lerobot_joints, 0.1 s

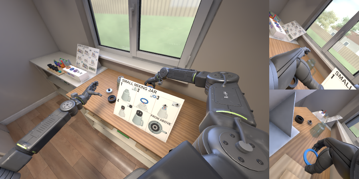R joints 84 70 -103 76 115 -39 -36, 560 -432 927, 0 0 -100, 87 48 0, 49, tips 13 8 104, 20 70 105, 6 71 105, -8 34 54, -18 33 49. L joints 57 25 -69 78 140 -9 6, 620 -64 1041, -6 -100 -7, -100 6 0, 81, tips 13 31 89, 18 -110 90, 4 -111 91, -10 -111 88, -25 -104 72. Torso joints 757. Base. Head -29 43. Camera 127 -42 1433, 64 -36 -68, -49 -87 0
{"right_j1.pos": 84.0, "right_j2.pos": 70.2, "right_j3.pos": -102.8, "right_j4.pos": 76.3, "right_j5.pos": 114.5, "right_j6.pos": -38.7, "right_j7.pos": -36.3, "right_grip.pos": 61, "right_thumb_x.pos": 12.9, "right_thumb_y.pos": 8.1, "right_thumb_z.pos": 104.5, "right_index_x.pos": 20.1, "right_index_y.pos": 69.6, "right_index_z.pos": 105.4, "right_middle_x.pos": 5.6, "right_middle_y.pos": 70.5, "right_middle_z.pos": 105.4, "right_ring_x.pos": -8.4, "right_ring_y.pos": 34.1, "right_ring_z.pos": 54.4, "right_little_x.pos": -17.6, "right_little_y.pos": 32.6, "right_little_z.pos": 49.1, "left_j1.pos": 56.5, "left_j2.pos": 25.3, "left_j3.pos": -69.2, "left_j4.pos": 78.2, "left_j5.pos": 140.5, "left_j6.pos": -8.8, "left_j7.pos": 6.4, "left_grip.pos": 100, "left_thumb_x.pos": 12.6, "left_thumb_y.pos": 30.8, "left_thumb_z.pos": 89.0, "left_index_x.pos": 18.0, "left_index_y.pos": -109.7, "left_index_z.pos": 89.8, "left_middle_x.pos": 3.9, "left_middle_y.pos": -110.7, "left_middle_z.pos": 90.5, "left_ring_x.pos": -10.4, "left_ring_y.pos": -110.7, "left_ring_z.pos": 87.5, "left_little_x.pos": -25.5, "left_little_y.pos": -103.6, "left_little_z.pos": 71.8, "t1.pos": 757.1, "forward.pos": 0.0, "left.pos": 0.0, "turn_left.pos": 0.0, "pan.pos": -29.4, "tilt.pos": 42.5}

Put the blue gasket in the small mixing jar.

{"right_j1.pos": 87.0, "right_j2.pos": 68.7, "right_j3.pos": -102.5, "right_j4.pos": 76.5, "right_j5.pos": 112.1, "right_j6.pos": -41.4, "right_j7.pos": -32.3, "right_grip.pos": 58, "right_thumb_x.pos": 13.0, "right_thumb_y.pos": 10.0, "right_thumb_z.pos": 104.5, "right_index_x.pos": 20.1, "right_index_y.pos": 69.2, "right_index_z.pos": 105.4, "right_middle_x.pos": 5.6, "right_middle_y.pos": 69.9, "right_middle_z.pos": 105.3, "right_ring_x.pos": -8.4, "right_ring_y.pos": 34.1, "right_ring_z.pos": 54.7, "right_little_x.pos": -17.2, "right_little_y.pos": 32.7, "right_little_z.pos": 49.4, "left_j1.pos": 56.6, "left_j2.pos": 25.3, "left_j3.pos": -69.4, "left_j4.pos": 78.3, "left_j5.pos": 140.5, "left_j6.pos": -8.7, "left_j7.pos": 6.5, "left_grip.pos": 99, "left_thumb_x.pos": 11.8, "left_thumb_y.pos": 31.4, "left_thumb_z.pos": 89.1, "left_index_x.pos": 18.0, "left_index_y.pos": -109.6, "left_index_z.pos": 90.0, "left_middle_x.pos": 3.9, "left_middle_y.pos": -110.8, "left_middle_z.pos": 90.5, "left_ring_x.pos": -10.3, "left_ring_y.pos": -110.6, "left_ring_z.pos": 87.4, "left_little_x.pos": -26.2, "left_little_y.pos": -105.2, "left_little_z.pos": 69.2, "t1.pos": 757.1, "forward.pos": 0.1, "left.pos": 0.1, "turn_left.pos": 0.0, "pan.pos": -29.2, "tilt.pos": 42.5}
